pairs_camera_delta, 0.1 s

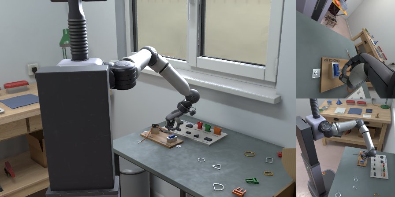R 121 162 1691, 2 95 31, -100 1 6, 0, tips 14 33 90, 16 42 91, 6 37 55, -8 34 50. Base. Camera 742, -2 -95 -31

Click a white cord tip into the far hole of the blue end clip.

position x=+1 y=+11 z=+3 rotation rx=-0.1 ry=+0.0 rz=+0.0 thumb thumb_x=+5 thumb_y=+24 thumb_z=-20 index index_x=+6 index_y=-22 index_z=-22 middle middle_x=+0 middle_y=+1 middle_z=-2 ring ring_x=+0 ring_y=+1 ring_z=-2 | base forward=+0 left=+0 turn_left=+0.0
